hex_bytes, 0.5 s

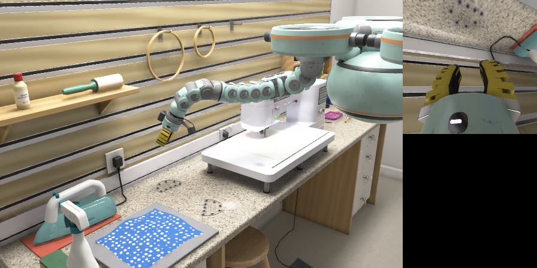R -159 520 1395, -45 89 13, -27 0 -96, 37. Camera 724, -1 34 94, 100 2 0

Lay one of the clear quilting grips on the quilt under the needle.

89E7FF929800800800994
